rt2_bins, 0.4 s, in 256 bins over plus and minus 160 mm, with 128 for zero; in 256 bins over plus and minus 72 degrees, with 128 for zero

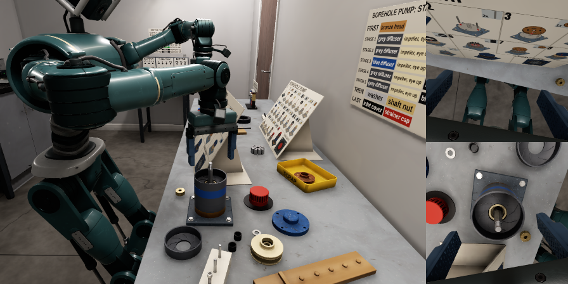R 433 -245 174, -1 0 -100, -92 -38 1, 99. L 404 101 280, 0 0 -100, 0 -100 0, 110. Base. Camera 425 -850 457, 2 93 -37, 100 -1 1

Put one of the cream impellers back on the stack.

0 162 89 122 128 128 128 128 128 128 128 128 128 128 0 128 128 128
